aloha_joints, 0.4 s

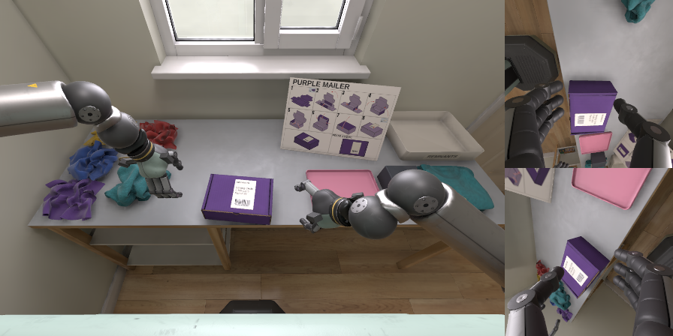R joints 22 50 -33 144 -83 -50 -60, 423 -150 936, 55 28 -79, -70 -36 -61, 75, tips 0 -47 145, 23 45 147, 0 45 147, -23 45 147. L joints 107 56 -119 116 -59 3 -37, 501 234 944, 12 -21 -97, 99 -8 14, 75, tips 0 47 145, 23 -46 147, 0 -46 147, -23 -45 147. Torso joints 761. Base. Head 0 52. Camera 129 0 1480, 61 0 -79, 0 -100 0
[1.875, 0.971, -2.071, 2.017, -1.025, 0.055, -0.646, 0.59, 0.000, 0.047, 0.145, 0.023, -0.046, 0.147, 0.000, -0.046, 0.147, -0.023, -0.045, 0.147, 0.392, 0.880, -0.577, 2.520, -1.449, -0.866, -1.043, 0.59, 0.000, -0.047, 0.145, 0.023, 0.045, 0.147, 0.000, 0.045, 0.147, -0.023, 0.045, 0.147, 0.761, 0.000, 0.000, 0.000, -0.001, 0.908]

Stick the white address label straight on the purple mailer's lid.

done
